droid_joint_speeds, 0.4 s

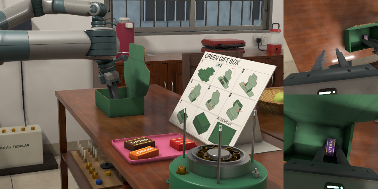R joints 93 22 -99 103 75 -79 82, 633 -40 20, 26 1 -97, 3 -100 0, 40. L joints 116 45 -113 94 115 -78 44, 635 267 161, 0 -18 -98, 2 -98 18, 44. Torso joints 552. Camera 175 -1673 439, 32 93 -21, 95 -32 0

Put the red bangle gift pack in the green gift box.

[0.05, 0.01, 0.04, 0.00, 0.06, -0.04, -0.02, 0.68, 0.00, 0.00, 0.00, 0.00, 0.00, 0.00, 0.00, 0.66, 0.000]
